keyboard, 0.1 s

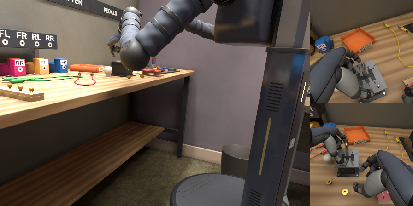R -45 5 1128, -32 86 -41, -75 3 66, 17, tips 15 24 124, 15 70 125, 6 42 72, -10 41 63, -22 40 58. L -160 30 1119, 19 89 42, 92 0 -40, 53, tips 15 0 124, 15 -93 125, 6 -43 74, -10 -40 66, -21 -39 59. Base. Camera 882, 1 22 97, 100 -7 0

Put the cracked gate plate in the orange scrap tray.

R> d1 r1 w13 k2 q2 j2 L> x1
